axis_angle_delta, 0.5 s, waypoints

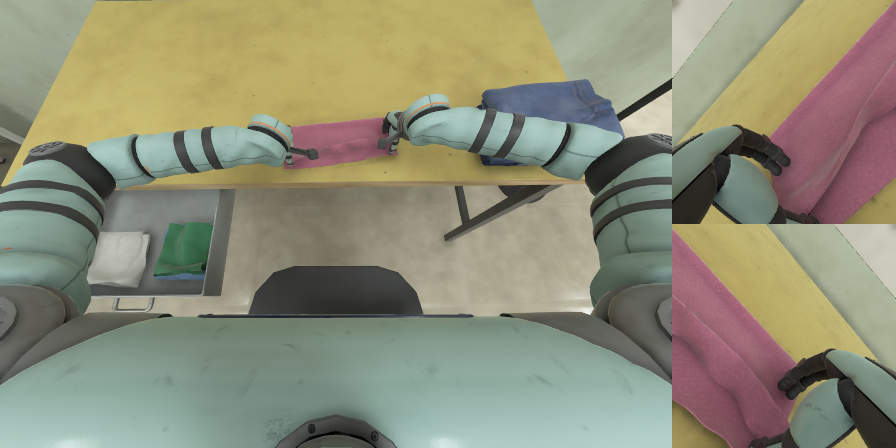R 535 -143 819, 3 1 -100, 99 13 3, 51, tips 13 7 104, 18 71 105, 4 71 105. L 496 122 817, 3 0 -100, -99 -13 -3, 52, tips 12 -7 104, 18 -71 105, 3 -71 105. Base. Head 0 63. Camera 127 0 1322, 32 0 -95, 0 -100 0

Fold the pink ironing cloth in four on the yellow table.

right position: 0.0 0.1 -0.5; gripper: 5.1; thumb: 0.0 0.0 0.0; index: 0.0 0.0 0.0; middle: 0.0 0.0 0.0
left position: 0.0 0.0 -0.4; rotation: 0.26 -0.97 -0.03 0.1; gripper: 5.2; thumb: 0.0 0.0 0.0; index: 0.0 0.0 0.0; middle: 0.0 0.0 0.0
base: 0.0 0.0 0.0
head: 0.0 -0.1
